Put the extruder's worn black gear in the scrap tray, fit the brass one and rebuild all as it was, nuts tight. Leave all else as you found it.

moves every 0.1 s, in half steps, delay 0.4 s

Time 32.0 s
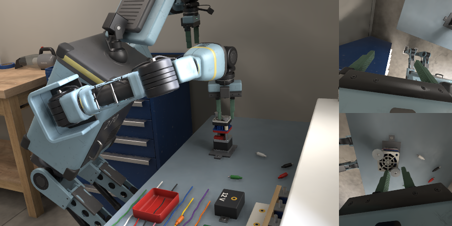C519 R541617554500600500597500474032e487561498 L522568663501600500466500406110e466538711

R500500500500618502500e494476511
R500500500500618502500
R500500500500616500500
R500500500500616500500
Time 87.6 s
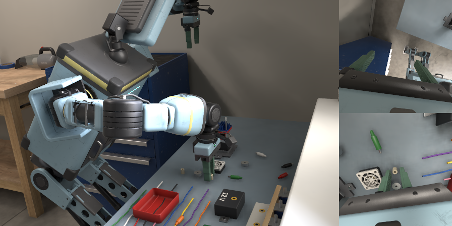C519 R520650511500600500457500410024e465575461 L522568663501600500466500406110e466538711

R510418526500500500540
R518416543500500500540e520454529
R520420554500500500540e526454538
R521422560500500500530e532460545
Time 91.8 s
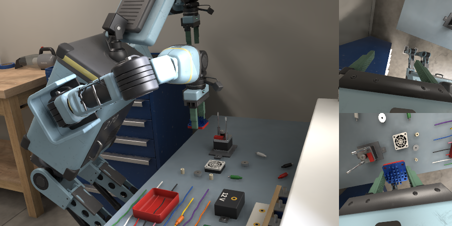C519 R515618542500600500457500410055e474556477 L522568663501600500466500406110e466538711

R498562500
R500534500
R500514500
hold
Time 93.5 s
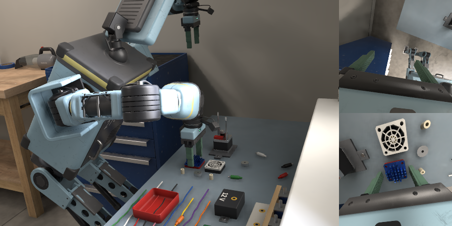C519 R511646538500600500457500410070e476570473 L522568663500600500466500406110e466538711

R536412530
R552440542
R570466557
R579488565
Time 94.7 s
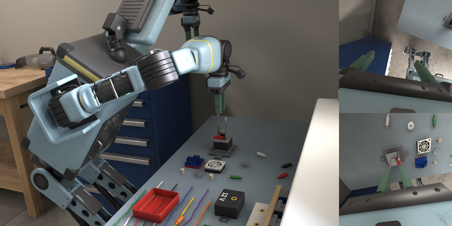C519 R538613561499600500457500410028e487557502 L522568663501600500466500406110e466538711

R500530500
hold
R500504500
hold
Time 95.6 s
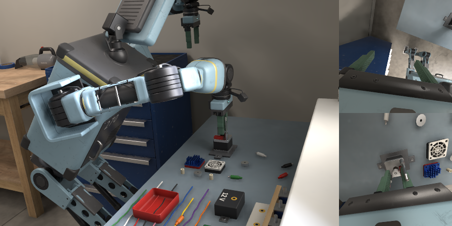C519 R538633561500600500457500410028e490567501 L522568663501600500466500406110e466538711

R500498500
R500488500500500500495
R500476500
R500456500
R500436500e491464505
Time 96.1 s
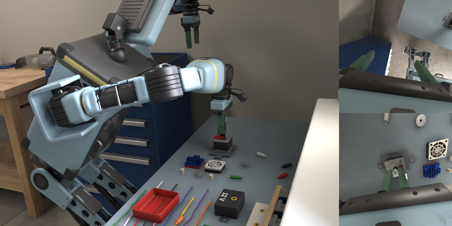C519 R538632561500600500457500410016e490567501 L522568663501600500466500406110e466538711

R498428500e489458506
R496428497
R476442484
R452460468
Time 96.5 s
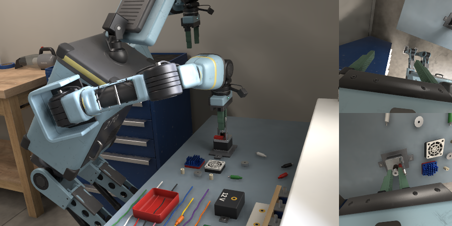C519 R539627561500600500457500410016e490564501 L522568663500600500466500406110e466538711

R430480455
R417496447
R413512446
R417526447
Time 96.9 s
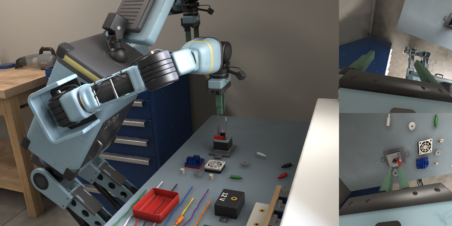C519 R536612560500600500457500410016e486556500 L522568663500600500466500406110e466538711

R425546450
R434564457e466522446
R437576460e470526455
R441578463
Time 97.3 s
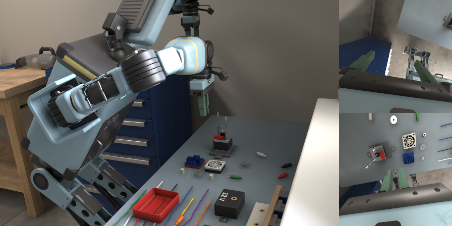C519 R520610549501600501457501410016e477553484 L522568663500600500466500406110e466538711

R443580465
R449580466
R465582476
R483580489e505538493
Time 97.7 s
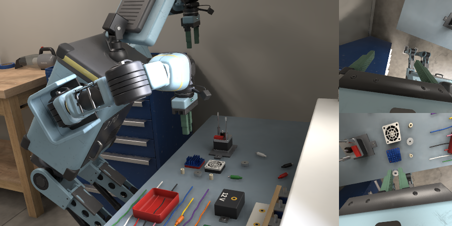C519 R504623539500600500457500410016e469557471 L522568663500600500466500406110e466538711

R494560497
R498534500
R500514500
hold
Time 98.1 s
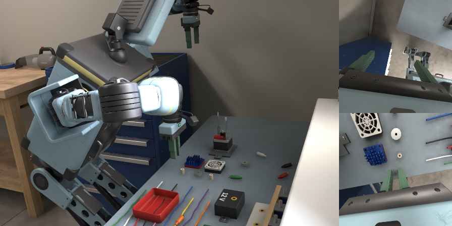C519 R493641532500600501457501410016e464567463 L522568663501600500466500406110e466538711

hold
R500500500500500500512
hold
hold
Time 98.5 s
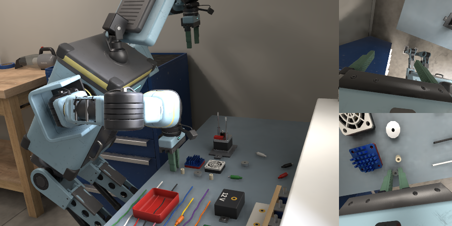C519 R493650531500600500457500410016e466571463 L522568663501600500466500406110e466538711

hold
R500498500
R502480500
R504458501
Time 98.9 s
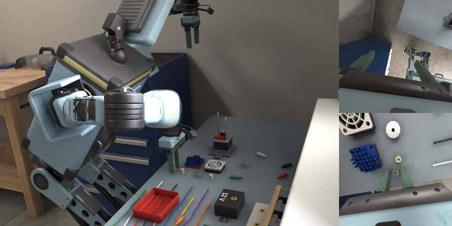C519 R493650531500600501457500410028e466571463 L522568663501600500466500406110e466538711

R513434508498500500500
R526418516
R540416526e514454528
R551420534e521452538
R555422537
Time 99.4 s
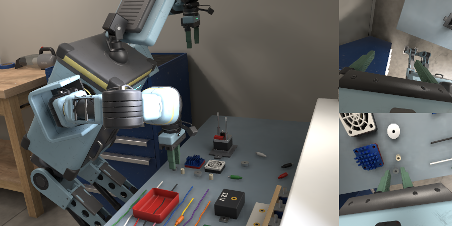C519 R493646531500600501457501410028e465569463 L522568663500600500466500406110e466538711

R557426537
R563432540
R568440543
R576462548
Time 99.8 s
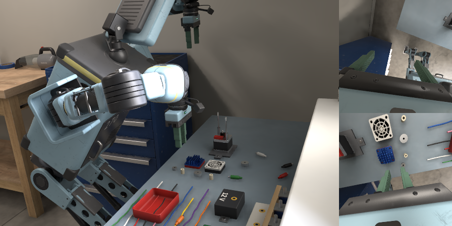C519 R501628537500600500457500410028e468559469 L522568663501600500466500406110e466538711

R583482553
R585494555
R583502553
R565516540
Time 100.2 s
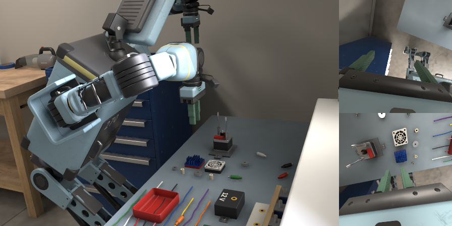C519 R515613546500600500457500410028e475553480 L522568663501600500466500406110e466538711

R541534524
R521558511
R506578503e510530500
R500580500
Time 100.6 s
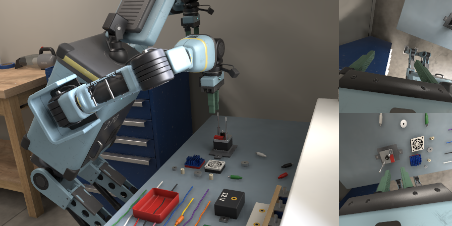C519 R533610558499600499457499410028e485555498 L522568663501600500466500406110e466538711

R500570498
R500552498502500500500
R500532500
R500514500
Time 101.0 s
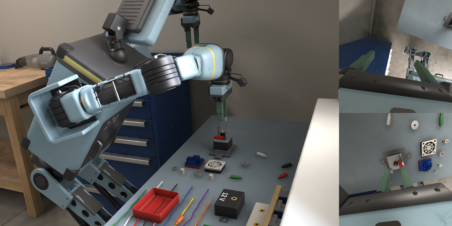C519 R539622561500600499457499410028e489561503 L522568663501600500466500406110e466538711

R500504500
hold
hold
R500500500500500500482
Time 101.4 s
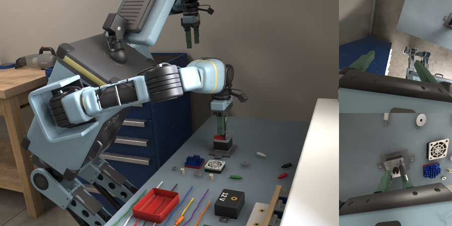C519 R539634561500600500457500410028e490567502 L522568663501600500466500406110e466538711

hold
hold
hold
R500492500
R500476500
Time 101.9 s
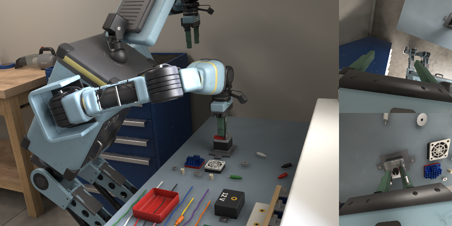C519 R539634561500600500457500410021e490567502 L522568663501600500466500406110e466538711

R500454500
R500432500
R498418502
R500414500
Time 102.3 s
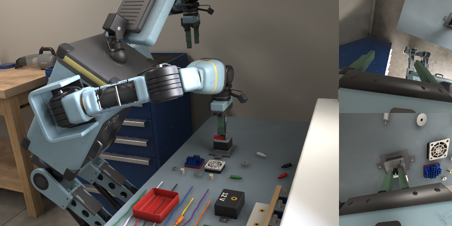C519 R538633561500600500457500410015e490567502 L522568663500600500466500406110e466538711

R490424486
R473446464
R457470439
R445488421e454484416
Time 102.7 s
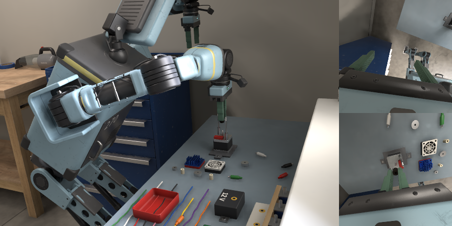C519 R538617561500600500457500410015e489561502 L522568663500600500466500406110e466538711

R438502414e447490411
R436508413
R438516414
R439526412
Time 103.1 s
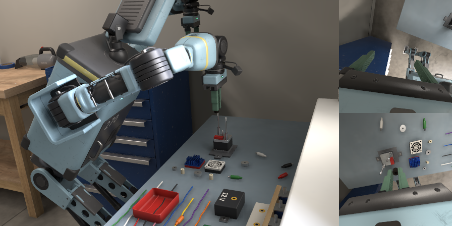C519 R532607551500600500457500410015e483554494 L522568663500600500466500406110e466538711

R440532414
R440532416
R440532416e423524436
R440532416e414520440
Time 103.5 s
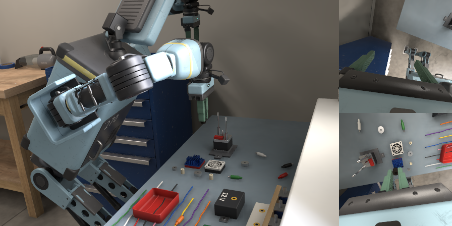C519 R518610532500600501457501410015e471554474 L522568663501600500466500406110e466538711

R442532416498500500500
R442532416
R440534416
R440534416
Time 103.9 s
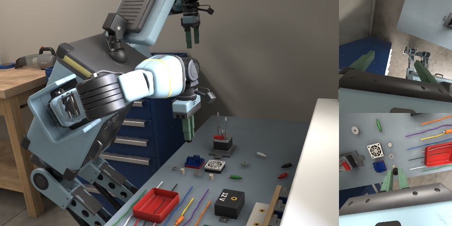C519 R505617513500600500457500410015e455560458 L522568663500600500466500406110e466538711

R442538418
R445548423
R455550436
R468544457500500500500
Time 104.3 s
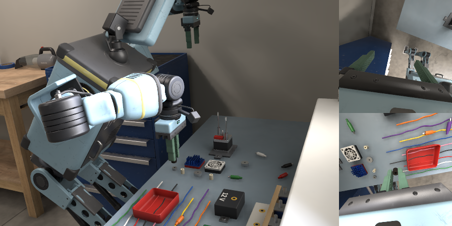C519 R492624494500600500457500410015e434567447 L522568663500600500466500406110e466538711

R484530475
R493514491
hold
hold
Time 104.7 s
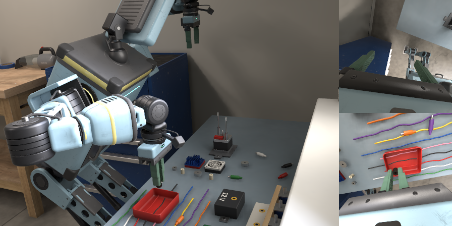C519 R481634479500600500457500410015e414578442 L522568663501600500466500406110e466538711

R502524500e502500500
R502546498e504506499
R502546498e504506501
R502534500
